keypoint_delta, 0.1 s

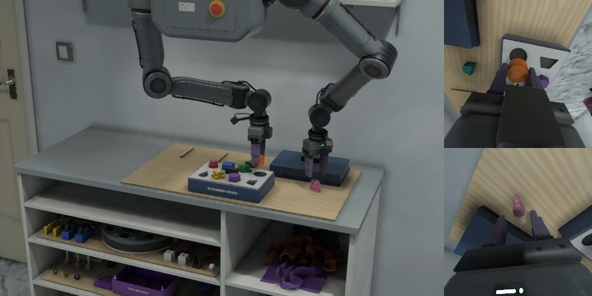R 340 852 2092, 0 100 0, -89 0 -46, 50. L 134 802 2100, 0 100 0, -38 0 -93, 43. Base. Camera 928, 0 34 94, 100 -1 0

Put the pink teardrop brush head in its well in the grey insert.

R499500500 L508517498504499508497499490
